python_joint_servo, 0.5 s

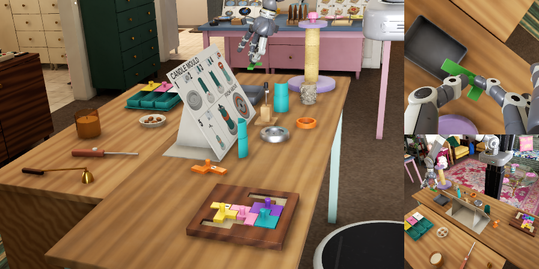R joints 41 59 -1 81 23 39 -22, 629 -396 144, 31 10 -95, 54 -84 9, 7, tips 0 -17 175, 30 105 172, 0 13 177, -30 105 172. Torso joints 886. Base. Camera 115 1490 613, 35 -86 -38, -93 -35 -6
arm.servo_j([0.719, 1.031, -0.021, 1.418, 0.398, 0.688, -0.388])
arm.gripper.move(0.007)
arm.move_thumb(0.000, -0.017, 0.175)
arm.move_index(0.030, 0.105, 0.172)
arm.move_middle(0.000, 0.013, 0.177)
arm.move_ring(-0.030, 0.105, 0.172)
torso.move(0.886)
base.move(0.000, 0.000, 0.000)

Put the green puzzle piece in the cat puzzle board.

arm.servo_j([0.670, 0.740, 0.042, 1.848, 0.581, 0.456, -0.268])
arm.gripper.move(0.000)
arm.move_thumb(0.000, -0.005, 0.170)
arm.move_index(0.030, 0.098, 0.175)
arm.move_middle(0.000, -0.006, 0.169)
arm.move_ring(-0.030, 0.099, 0.174)
